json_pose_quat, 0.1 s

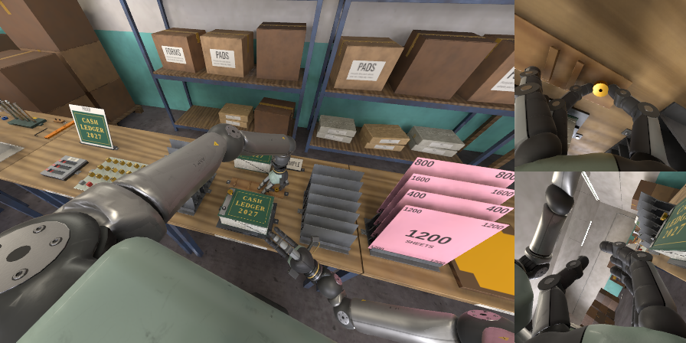R 344 69 192, 14 90 41, 42 32 -85, 32, tips 0 -27 146, 23 9 146, 0 23 147, -23 23 147. L 649 157 23, 0 0 -100, 59 -81 0, 19, tips 0 20 144, 23 -89 140, 0 -17 146, -23 -88 140. Base. Camera 127 32 754, 60 27 -75, 41 -91 0
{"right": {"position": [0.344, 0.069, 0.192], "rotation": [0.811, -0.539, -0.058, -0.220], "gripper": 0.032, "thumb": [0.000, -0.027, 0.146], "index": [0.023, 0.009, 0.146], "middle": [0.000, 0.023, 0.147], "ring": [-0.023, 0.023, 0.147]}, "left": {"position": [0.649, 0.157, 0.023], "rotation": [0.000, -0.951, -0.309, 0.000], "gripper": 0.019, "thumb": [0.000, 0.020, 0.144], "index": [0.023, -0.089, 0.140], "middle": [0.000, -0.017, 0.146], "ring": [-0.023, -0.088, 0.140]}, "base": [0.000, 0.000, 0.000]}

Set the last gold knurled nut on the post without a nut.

{"right": {"index": [0.023, 0.008, 0.146], "middle": [0.000, 0.023, 0.146]}, "left": {"position": [0.648, 0.157, 0.023], "rotation": [0.001, -0.951, -0.309, 0.001], "gripper": 0.004, "thumb": [0.000, 0.009, 0.140], "index": [0.023, -0.085, 0.142], "middle": [0.000, 0.001, 0.139], "ring": [-0.023, -0.081, 0.144]}}
